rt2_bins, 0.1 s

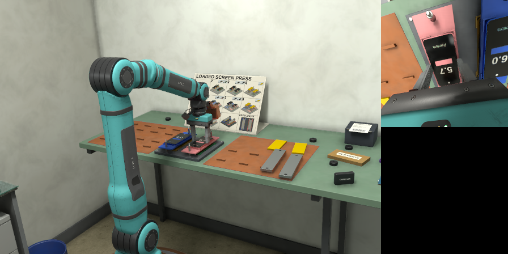R 547 -158 53, 0 0 -100, 33 94 0, 60. Base. Camera -1101 -532 683, 92 23 -32, 22 -97 -7

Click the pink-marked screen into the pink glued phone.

0 128 128 128 128 128 128 92 128 128 128
